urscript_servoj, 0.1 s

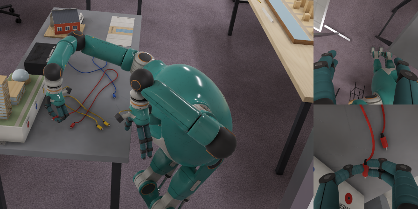R joints 121 68 -80 101 -76 90 125, 517 -179 922, -1 0 -100, -42 91 1, 5, tips 0 -12 128, 12 10 130, -12 10 130. L joints 156 93 -86 113 -52 111 -32, 370 276 1122, 0 0 -100, 0 -100 0, 126, tips 0 75 145, 12 -74 147, -12 -74 147. Torso joints 374. Base. Camera 837 1115 1951, -44 -69 -58, -88 47 10
servoj([2.1041, 1.1952, -1.3903, 1.7664, -1.3320, 1.5652, 2.1729]) # right
rq_move(245) # right
set_thumb([0.000, -0.012, 0.128]) # right
set_index([0.012, 0.010, 0.130]) # right
set_middle([-0.012, 0.010, 0.130]) # right
servoj([2.7209, 1.6256, -1.5083, 1.9645, -0.9032, 1.9373, -0.5577]) # left
rq_move(0) # left
set_thumb([0.000, 0.075, 0.145]) # left
set_index([0.012, -0.074, 0.147]) # left
set_middle([-0.012, -0.074, 0.147]) # left
set_torso([0.374])
set_base([0.000, 0.000, 0.0000])

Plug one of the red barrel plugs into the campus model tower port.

servoj([2.1268, 1.1125, -1.4095, 1.6386, -1.3321, 1.5769, 2.4415]) # right
rq_move(255) # right
set_thumb([0.000, 0.004, 0.118]) # right
set_index([0.012, -0.005, 0.122]) # right
set_middle([-0.012, -0.004, 0.122]) # right
servoj([2.7195, 1.6257, -1.5091, 1.9653, -0.9034, 1.9354, -0.5577]) # left
